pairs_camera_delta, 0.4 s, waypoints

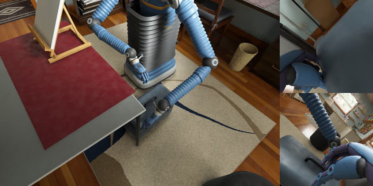R 32 -107 1304, 16 76 63, 58 45 -68, 43, tips 15 12 144, 23 71 142, 6 71 142, -10 72 137. L 68 255 1283, -9 63 77, 75 -47 47, 28, tips 15 -10 145, 17 -70 142, 6 -36 72, -9 -33 60. Camera 1462, 3 -58 -81

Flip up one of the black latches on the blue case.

R: position x=+0 y=+0 z=+0 thumb thumb_x=+0 thumb_y=+0 thumb_z=+0 middle middle_x=+0 middle_y=+1 middle_z=+0 | L: position x=+3 y=+4 z=+0 rotation rx=-6.5 ry=+4.8 rz=-3.6 grip=-16 thumb thumb_x=+3 thumb_y=-31 thumb_z=+1 index index_x=+1 index_y=+30 index_z=-12 middle middle_x=+1 middle_y=-1 middle_z=-5 ring ring_x=+0 ring_y=-2 ring_z=-3
